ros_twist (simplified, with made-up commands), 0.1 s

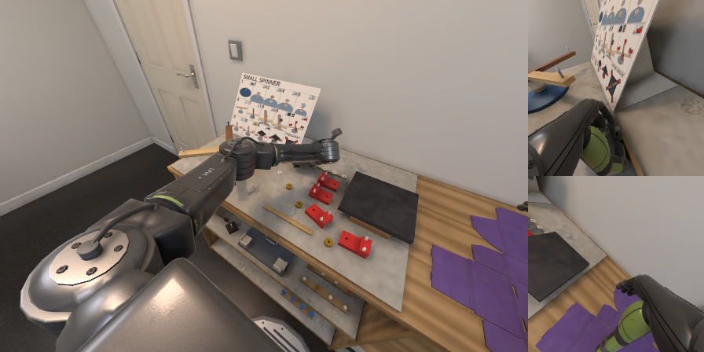R 539 -288 207, 0 1 -100, 99 15 0, 96, tips 15 -12 123, 21 106 124, 4 106 125, -13 107 122, -28 104 102. L 683 249 14, 43 0 -90, -6 -100 -3, 22, tips 17 -21 107, 17 -73 107, 6 -44 74, -10 -40 66, -22 -39 60. Base. Head 35 44. Camera 91 47 513, 59 42 -69, 58 -81 0

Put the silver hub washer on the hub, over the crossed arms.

right_twist: {linear: {x: 0.000, y: 0.000, z: 0.000}, angular: {x: 0.00, y: 0.00, z: 0.00}}
right_gripper: {position: 0.096}
right_thumb: {thumb_x: 0.000, thumb_y: 0.000, thumb_z: 0.000}
right_index: {index_x: 0.000, index_y: 0.000, index_z: 0.000}
right_middle: {middle_x: 0.000, middle_y: 0.000, middle_z: 0.000}
right_ring: {ring_x: 0.000, ring_y: 0.000, ring_z: 0.000}
right_little: {little_x: 0.000, little_y: 0.000, little_z: 0.000}
left_twist: {linear: {x: -0.005, y: 0.003, z: -0.005}, angular: {x: 0.02, y: 0.02, z: 0.03}}
left_gripper: {position: 0.022}
left_thumb: {thumb_x: 0.000, thumb_y: 0.000, thumb_z: 0.000}
left_index: {index_x: 0.000, index_y: 0.000, index_z: 0.000}
left_middle: {middle_x: 0.000, middle_y: 0.000, middle_z: 0.000}
left_ring: {ring_x: 0.000, ring_y: 0.000, ring_z: 0.000}
left_little: {little_x: 0.000, little_y: 0.000, little_z: 0.000}
cmd_vel: {linear: {x: 0.000, y: 0.000}, angular: {z: 0.00}}
head: {pan: 0.00, tilt: 0.00}
